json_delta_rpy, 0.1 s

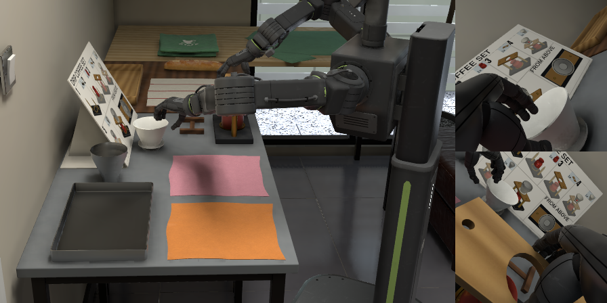R 491 -47 167, 9 5 -99, 86 49 10, 79, tips 13 -9 104, 18 82 105, 3 83 105, -11 83 103, -23 74 92. L 588 202 103, 48 -8 -88, -86 15 -48, 34, tips 13 -16 104, 18 -62 105, 3 -63 105, -11 -64 102, -23 -64 92. Base. Camera -324 1724 795, 39 -83 -41, -90 -43 2

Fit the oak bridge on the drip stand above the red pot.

{"right": {"position": {"x": 0.8, "y": 0.2, "z": -4.0}, "rotation": {"roll": -0.6, "pitch": 0.0, "yaw": 0.2}, "grip": 0.79, "thumb": {"thumb_x": -1.1, "thumb_y": -0.5, "thumb_z": 0.3}, "ring": {"ring_x": 0.8, "ring_y": 1.1, "ring_z": -0.5}}}
